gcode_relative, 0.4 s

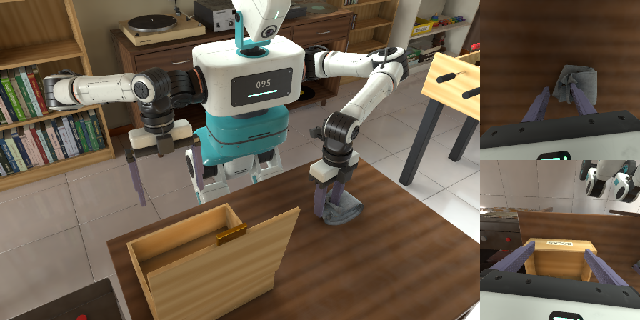R 384 -355 152, 17 0 -98, 0 100 0, 128. L 484 37 38, -1 4 -100, -22 98 4, 55. Base. Camera 996 -451 718, -72 32 -62, 40 92 0

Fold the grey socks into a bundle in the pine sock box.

T2 G91 G1 X7.3 Y-32.8 Z0.3 A-1.9 B-0.6 C0.0 S59.9
